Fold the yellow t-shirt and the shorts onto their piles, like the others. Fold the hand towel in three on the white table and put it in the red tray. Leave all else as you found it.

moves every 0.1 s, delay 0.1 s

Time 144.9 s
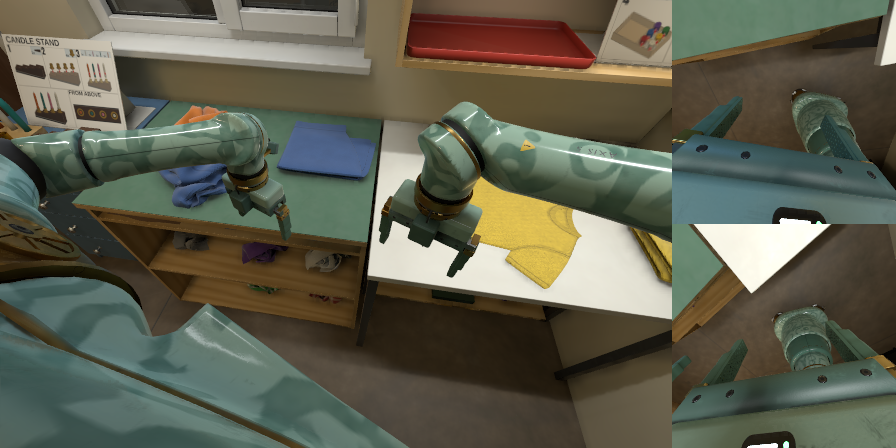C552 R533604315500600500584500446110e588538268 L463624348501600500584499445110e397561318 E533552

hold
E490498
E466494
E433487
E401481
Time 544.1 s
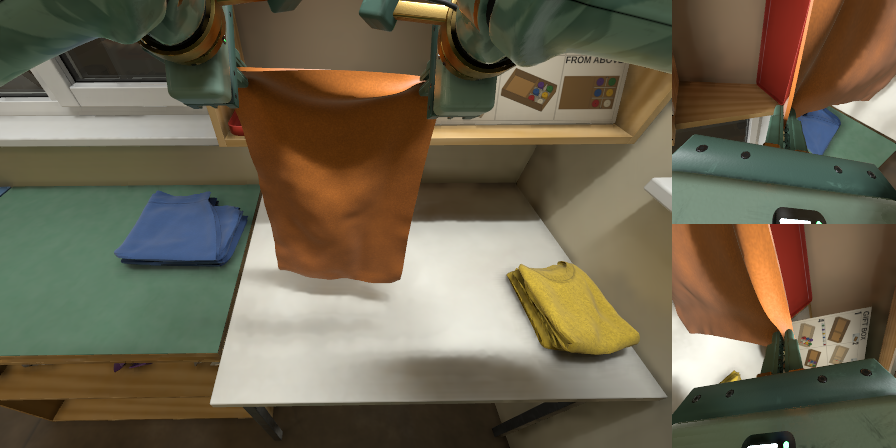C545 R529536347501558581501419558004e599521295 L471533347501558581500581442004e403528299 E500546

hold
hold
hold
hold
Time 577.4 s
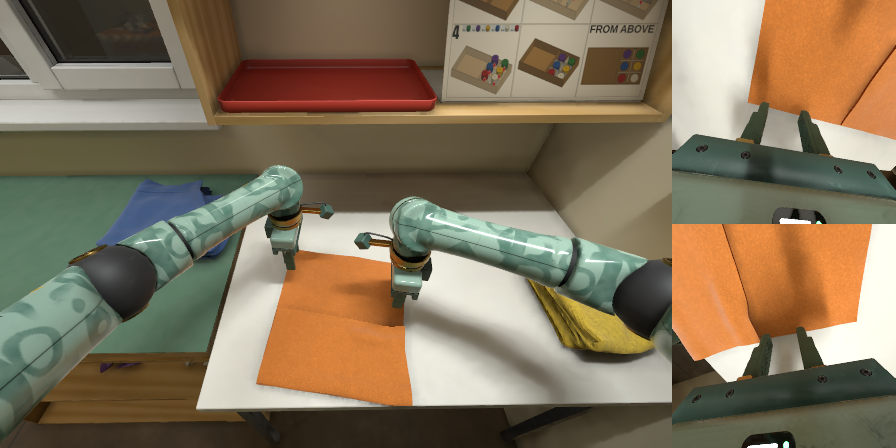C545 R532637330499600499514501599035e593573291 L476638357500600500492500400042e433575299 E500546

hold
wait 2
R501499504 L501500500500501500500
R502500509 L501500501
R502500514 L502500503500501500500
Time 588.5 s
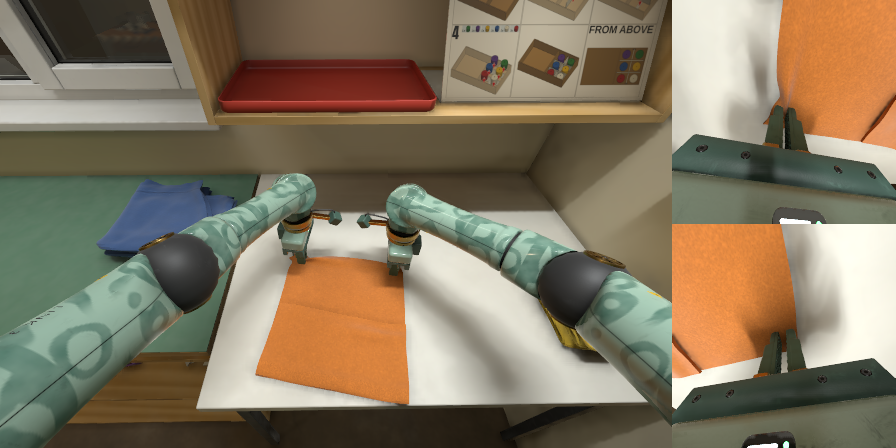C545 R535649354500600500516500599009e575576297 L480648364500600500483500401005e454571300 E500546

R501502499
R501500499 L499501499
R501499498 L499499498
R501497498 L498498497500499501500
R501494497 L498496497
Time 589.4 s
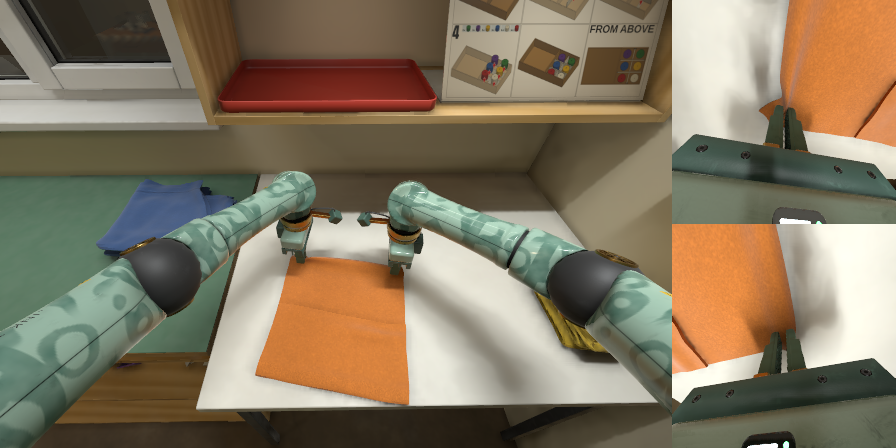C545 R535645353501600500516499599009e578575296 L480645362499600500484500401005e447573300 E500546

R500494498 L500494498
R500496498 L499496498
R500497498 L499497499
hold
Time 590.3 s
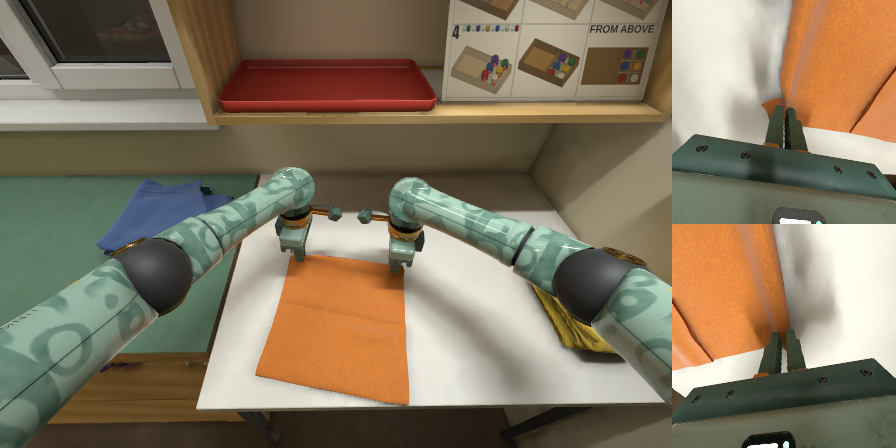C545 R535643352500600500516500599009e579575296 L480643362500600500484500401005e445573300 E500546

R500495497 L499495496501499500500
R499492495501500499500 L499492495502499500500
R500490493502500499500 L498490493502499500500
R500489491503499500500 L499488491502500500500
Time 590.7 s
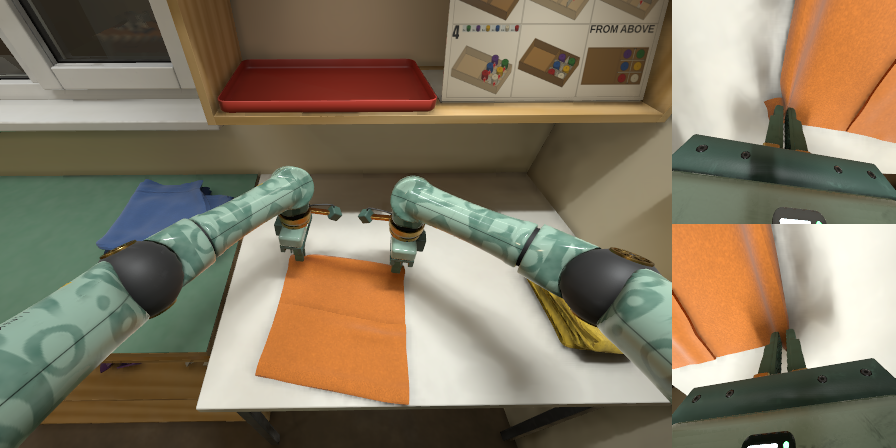C545 R535641351500600502516498599009e582574295 L479640360500600502485502401005e438575299 E500546

R500488490503499500500 L499487489503500500500
R500488489502499499500 L498487489503499499500
R500489489502499499500 L498488489502499499500
R500489489502500499500 L498489489502499500500
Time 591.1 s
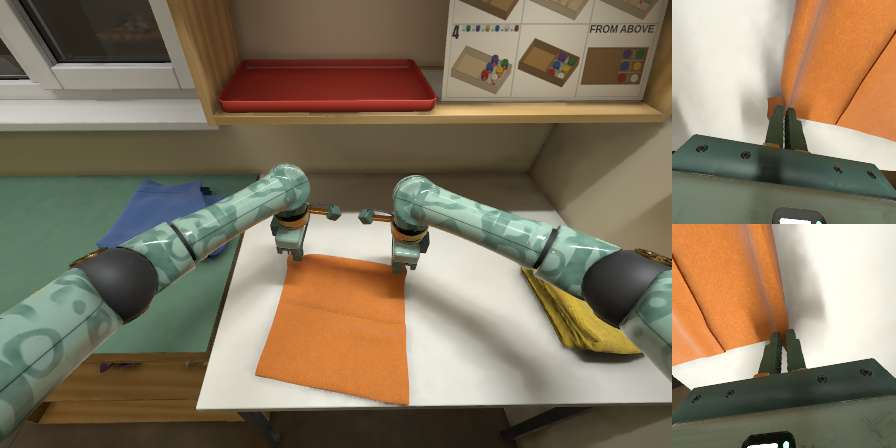C545 R535637347500600505515495599009e587573294 L479636356500600506485506401005e431576298 E500546

R500490488503500500500 L498489488503500500500
R500491488503500500500 L498490487503500499500
R500491488503500499500 L498491487503499499500
R500491488503500499500 L498491487503499500500
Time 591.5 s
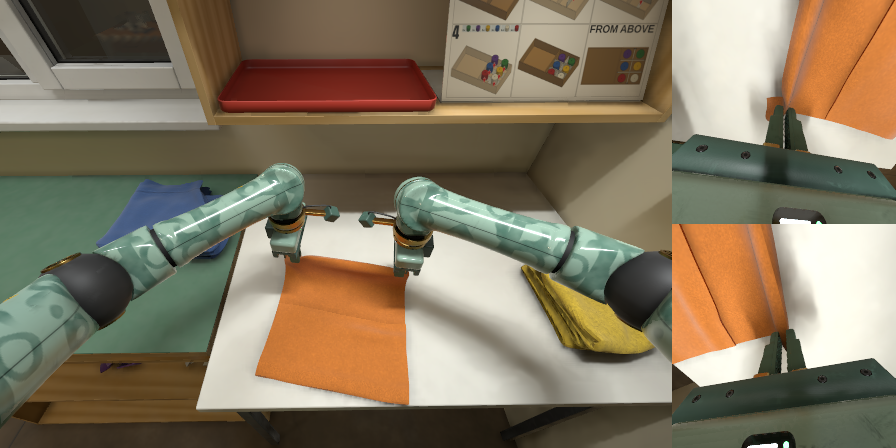C545 R534632342501599511515489598008e593571292 L478631351502599511486511402005e423577296 E500546

R499492487503500499500 L498491487504500500500
R499492486504500499500 L498491486504500500500
R499491486504500499500 L498491485503500500500
R499492486504500499500 L498491485503500500500
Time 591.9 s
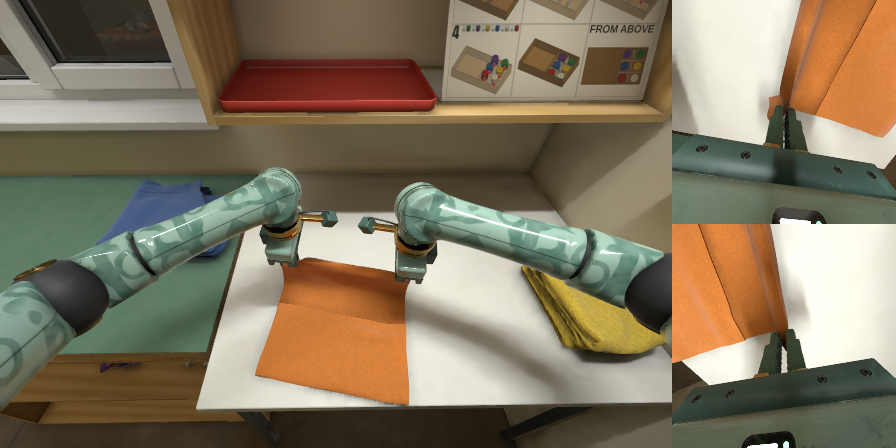C545 R534629337501599515514484598008e595571291 L478627346502599516487516402004e418577295 E500546

R499492486503500499500 L498492485504500500500
R499493486503500499500 L497493485504500500500
R499494486504500499500 L498493484504500500500
R498495485504500499500 L499494484504500499500
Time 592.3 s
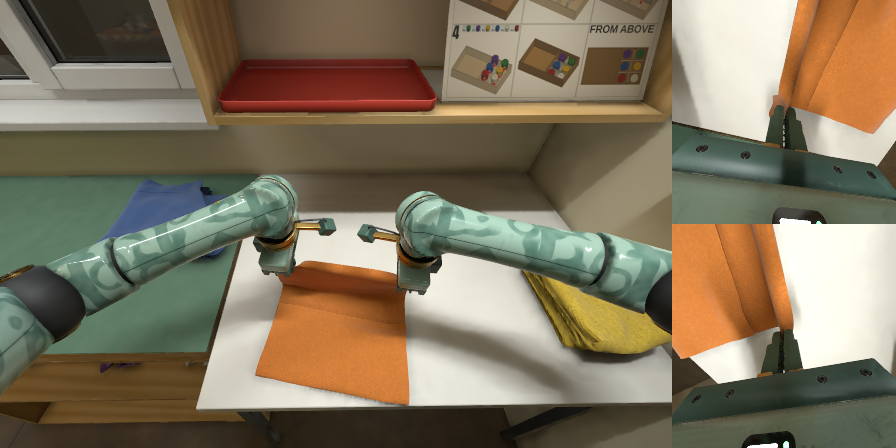C545 R533625330502598522514478597004e599570290 L477624339503597522487522403004e411577292 E500546

R498495485504500499500 L499495484504500499500
R498496486504500499500 L498496485503500500500
R499497485504500499500 L498498485503500500500
R499499485503500499500 L499499485503500500500
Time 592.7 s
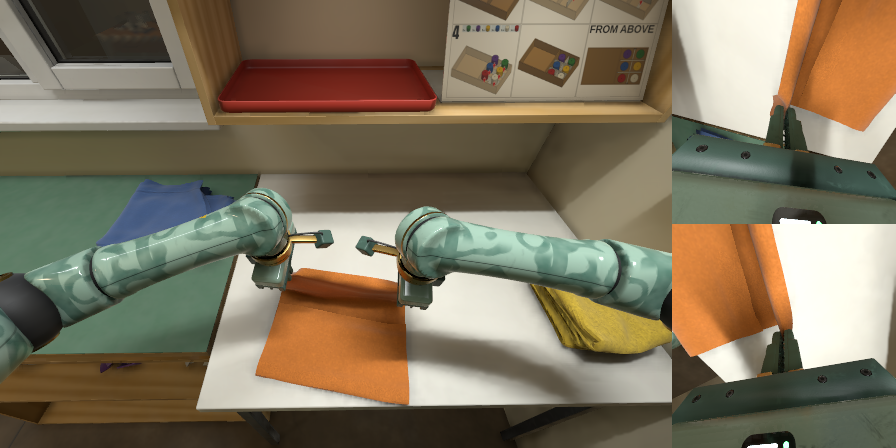C545 R533624325504596527514472595004e600569289 L476622333504596527487527405004e408577290 E500546

R498500485503500500500 L499500484504500500500
R498502486503500500500 L498501484503500500500
R498503485503500499500 L498503484503500499500
R498503485503500499500 L499504484503500499500
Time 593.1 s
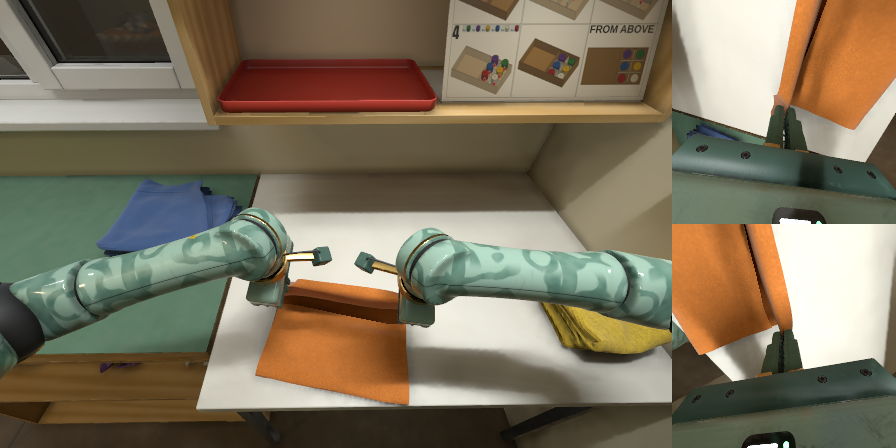C545 R532624318504594532514467593004e601571288 L476622326504594533487533406004e404579287 E500546

R498504484503500499500 L499504484503500500500
R499505484503500500500 L498505484503500500500
R498506485503500500500 L498506485503500500500
R499506486503500499500 L499506485503500500500
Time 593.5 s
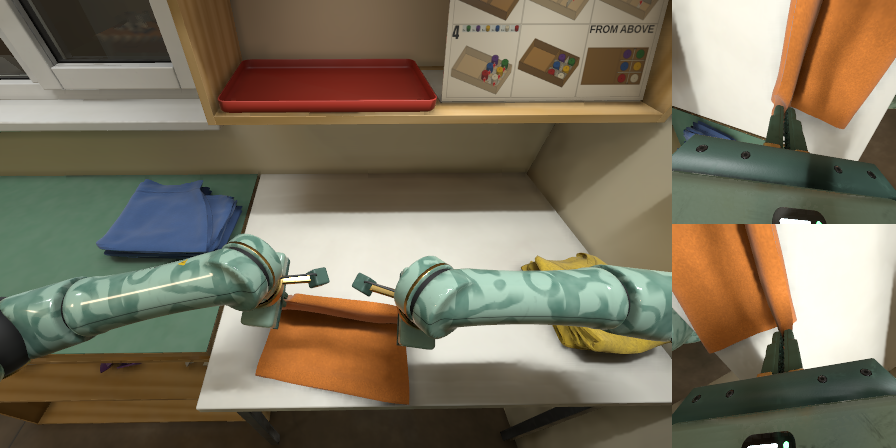C545 R531626312505593536514463592004e601573287 L475624320505593536488537408004e402581284 E500546

R498506486504500499500 L499507485503500500500
R498506486504500499500 L498507486504500500500
R499507487503500500500 L498507486503500500500
R499507488502500500500 L499507487502500500500
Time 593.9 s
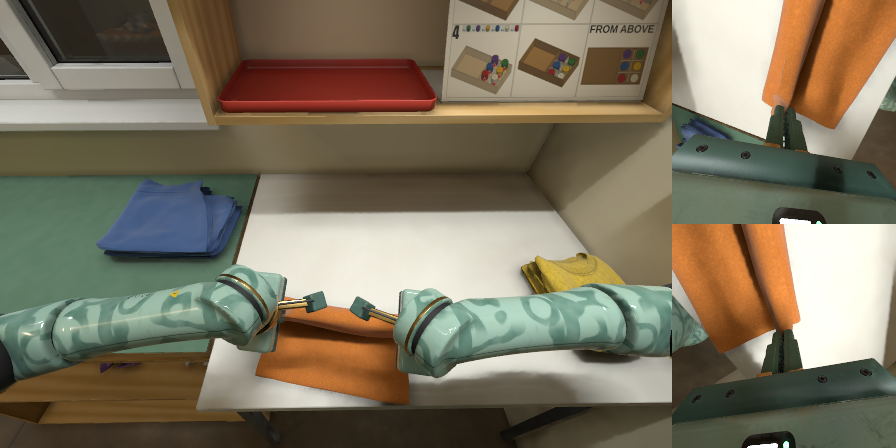C545 R530628306506591541513458590003e600576285 L474627314505591541488541410004e400584280 E500546

R499508488502500500500 L499508487502500500500
R499509488502500499500 L499510488502500500500
R499509489 L499510488
R499511490501500500500 L499511489501500500500
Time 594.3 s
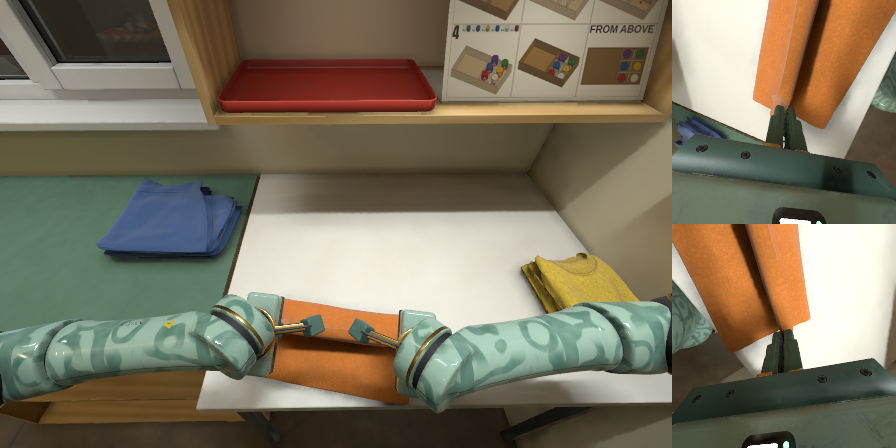C545 R530633301506589544513455588003e599581283 L474631308505590544488544411004e399588276 E500546

R499512490501500500500 L499512489502500500500
R499513490502500500500 L499513489
R499512491 L498514490501500499500
R499512492 L498513492
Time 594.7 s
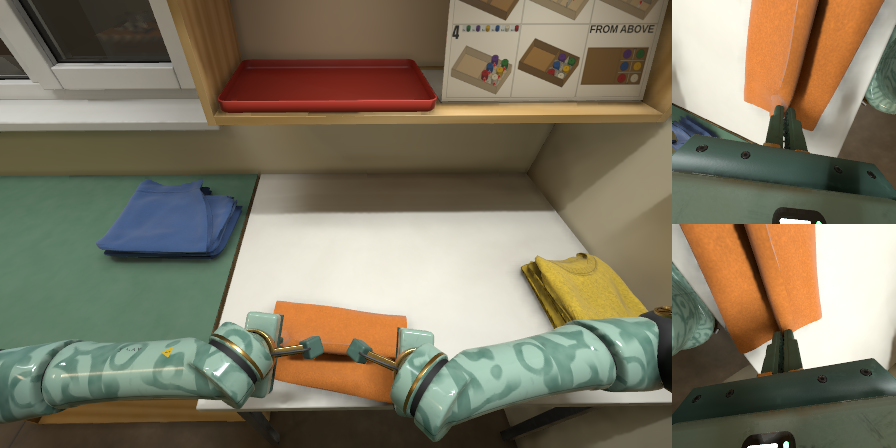C545 R529638297506589546513453588003e598585280 L473637304506589546488546412004e398590272 E500546

R499511493501500499500 L499511493501501500500
R500508494 L500508494
R500505496 L500505496501500500500
L500503498
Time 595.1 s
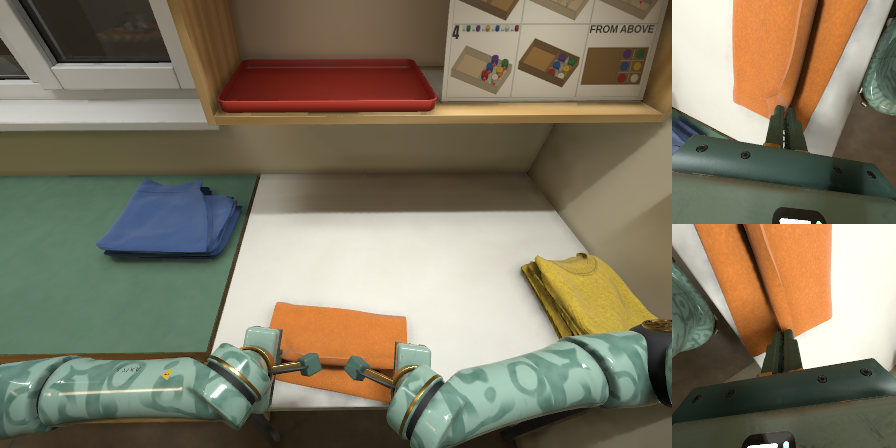C545 R529642294507588547513452587003e597587279 L473641301506588547488547413004e397592270 E500546

hold
hold
hold
R500501498499500501500 L500501499499500500500
R499503497 L499502499498500500500
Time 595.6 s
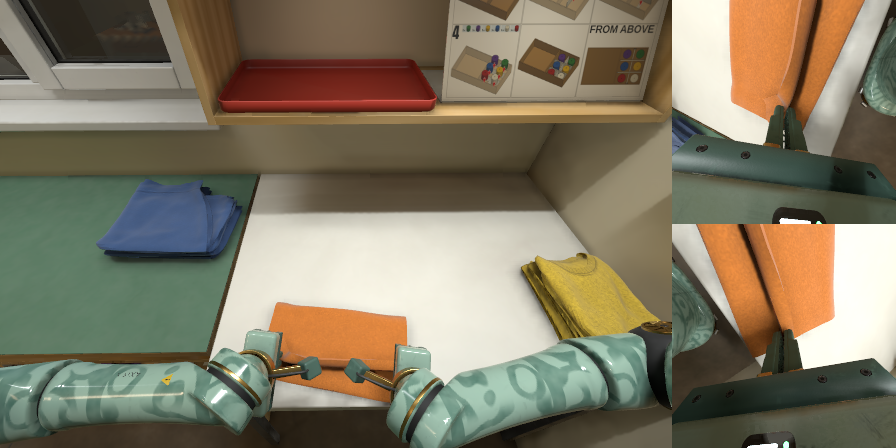C545 R529642294507588547513453587003e597587278 L473642301506588547488548413004e397592269 E500546

R499504496497500500500 L499503498497500500500
R499503495496500500500 L499503497496500500500
R499501495497500501500 L499501497497500501500
R499499496497500501517 L499499497497500501517
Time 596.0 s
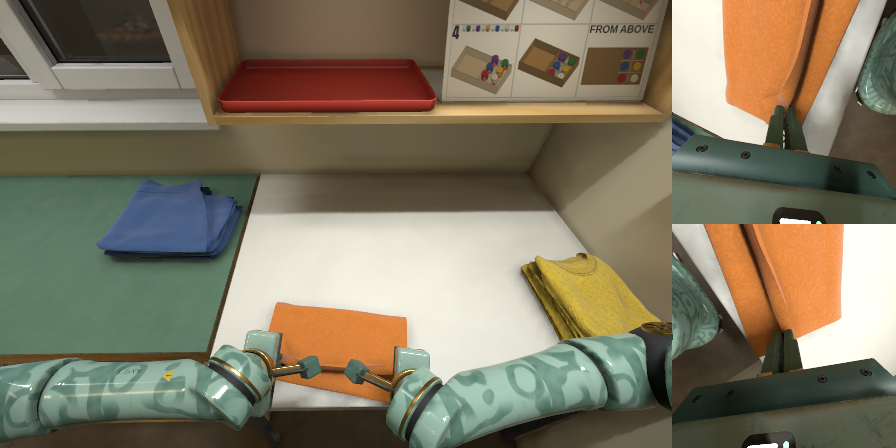C545 R529644293506590544513456589003e597588278 L473643300506590543488544411004e397591270 E500546

R500497496 L500497497
R500495497497500500522 L500495498498500500509
R500495498497500500500 L500495497497500500500
R500495498497500501503 L500495497496500501503
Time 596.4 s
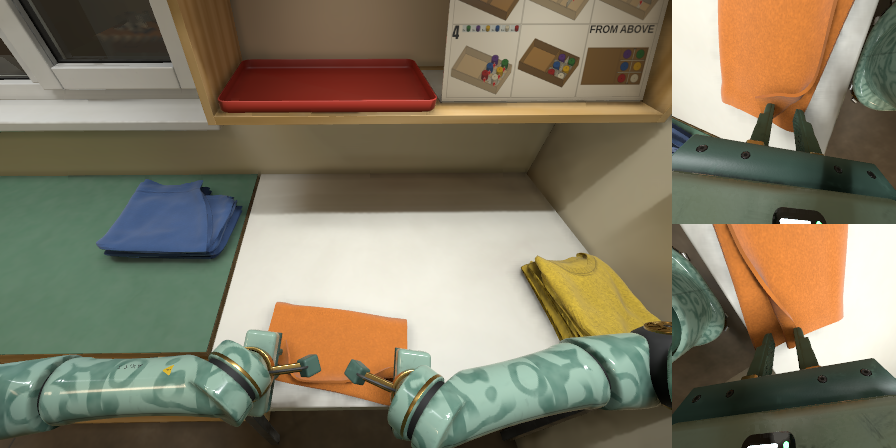C545 R528643291505591540513460591027e597587279 L472642299506591540488541409027e397591270 E500546

R500494497496500501500 L500494497496500501500
R500492497496500500503 L500493497496501500503
R499491497496500500500e500492507 L500492497496500500500
R499491497495500501503 L499491497496500501503
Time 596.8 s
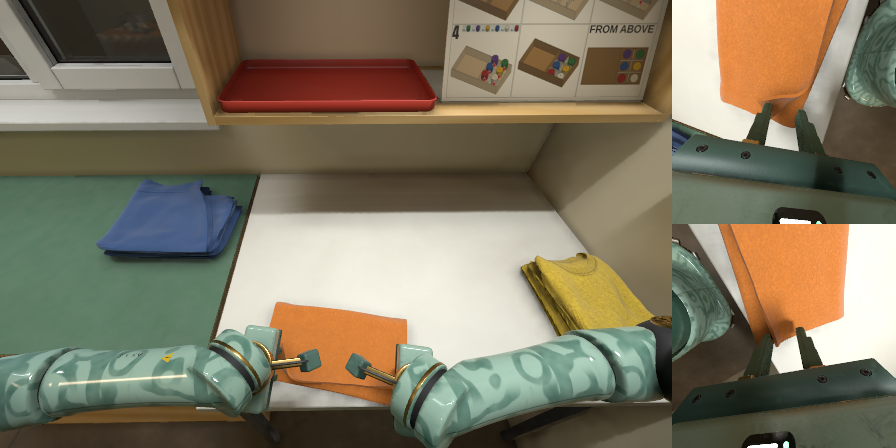C545 R528640290505594535514465593033e598585280 L472640298505594535487535407033e397590272 E500546

R500490497495500501500 L500490497496500501500
R500489497496500501500 L500489497495500501500
R500489498496500500500 L500489498496500500500
R500490498497500500503 L500490498497500500504
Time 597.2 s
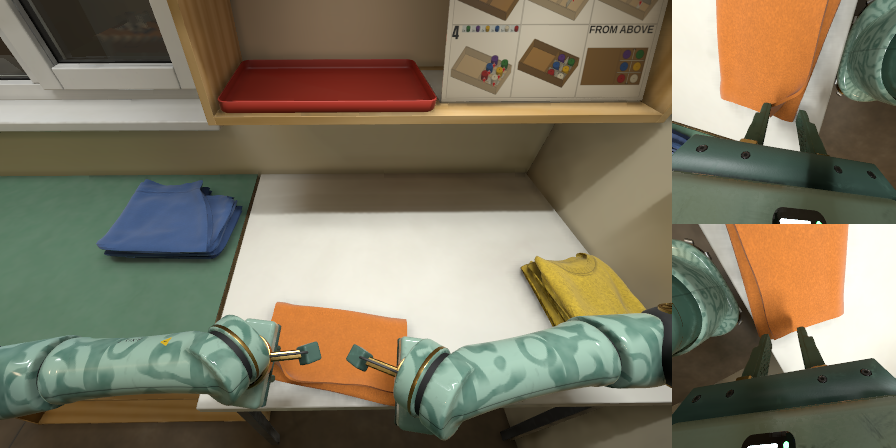C545 R528636289503596528514472595036e599581283 L472635297504596528486528405036e398588275 E500546

R499491498498500500500 L499493498497500501500
R500494499498500500500 L500495499
L500497499
R500499500
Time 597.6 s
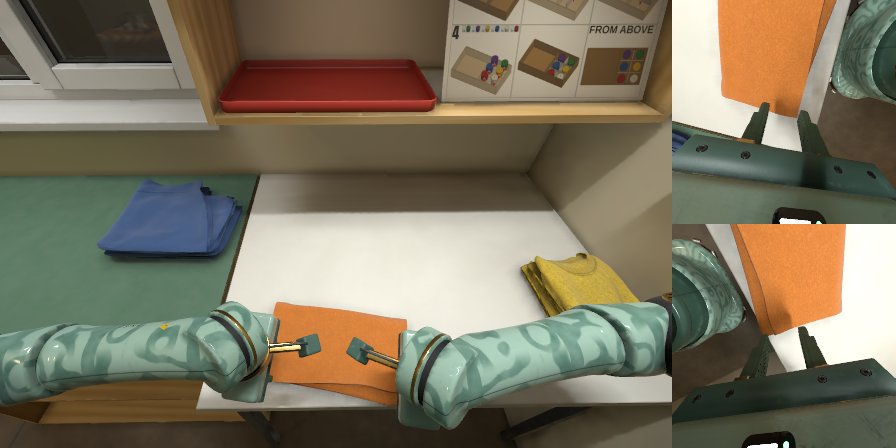C545 R528633288503597525514475596039e599580284 L472632296503597525486525404040e398586277 E500546

hold
L500500500
hold
hold
L500500500
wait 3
R500500500 L500500501 B499500500
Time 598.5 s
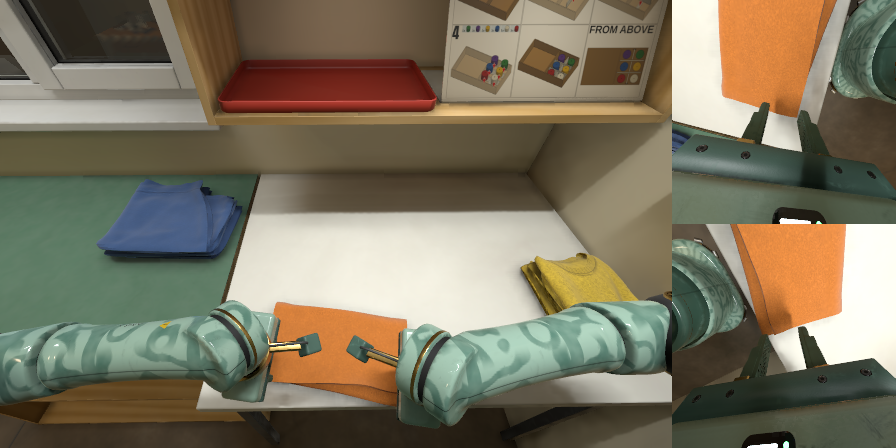C545 R528632288503597525514475596039e598580284 L472632296503597525486525404040e398586277 E500546

R500500502 L500500502 B498500500
R500500504 L500499504 B496500500
R500499505 L499499505 B495500500
R500499506 L500499506 B494500500
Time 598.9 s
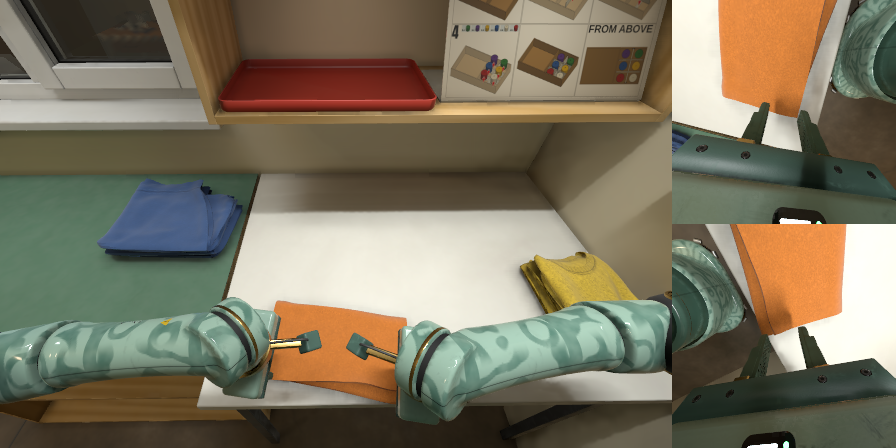C545 R528633290503597525514475596039e599579284 L472632297503597525486525404040e398586277 E500546

R500499508 L500500508 B492500500
R500500509 L500500509 B490500500
R501500510 L500499510 B489500500
R501499511 L500499511 B488500500
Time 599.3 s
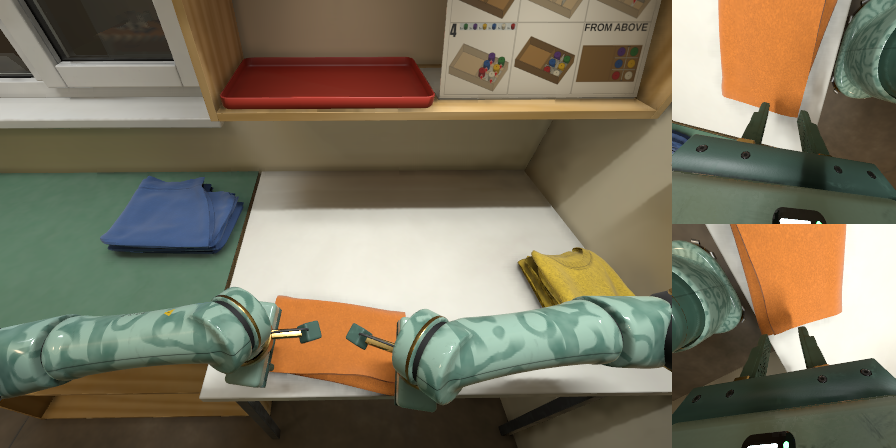C545 R528633294503597525514475596039e599579284 L472632302503597525486525404040e399585278 E500546

R500499513 L500500513 B487500500
R500500514 L500500514 B486500500
R500500514 L500499514 B486500500
R500499515 L500499514 B485500500
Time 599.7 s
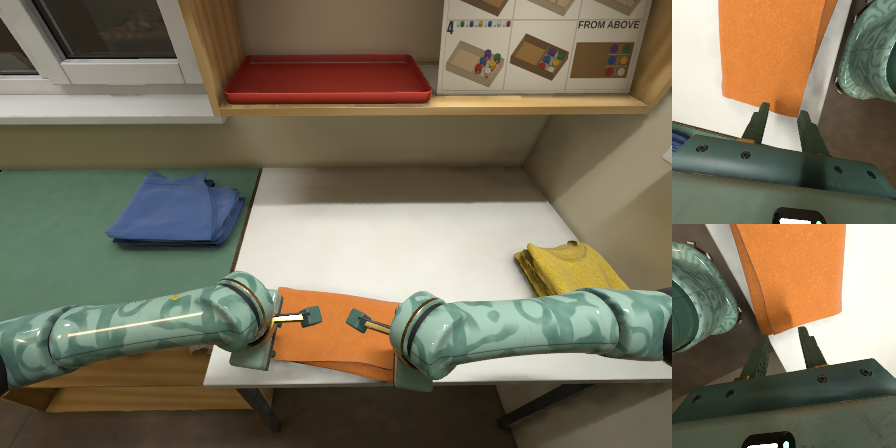C545 R528633300503597525514475596039e599577285 L472632308503597525486525404040e399584280 E500546

R500499515 L500500515 B484500501
R500499515 L500500516 B483500501
R500499516 L500499516 B483500500
R500499517 L500499516 B483500500
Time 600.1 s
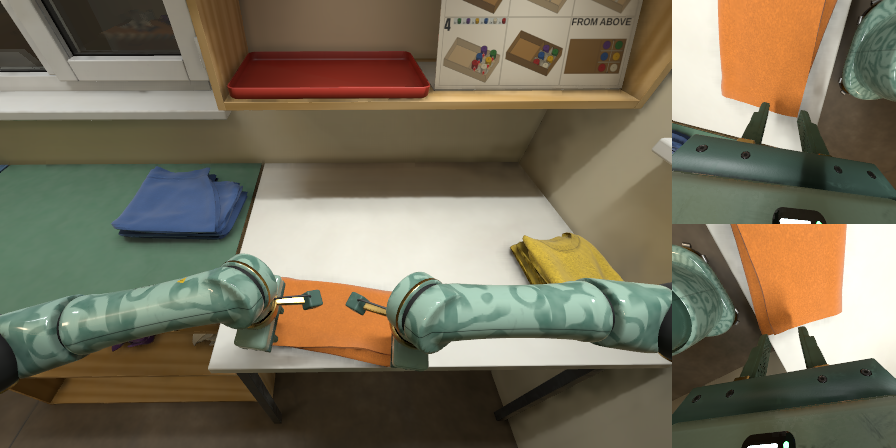C545 R528632306503597525514475596039e599577287 L472633314503597525486525404040e400584282 E500546

R501500517 L500500517 B483500500
R501500516 L500499516 B483500500
R500499516 L500499516 B483500500
R500499515 L500499516500500500500 B484500500
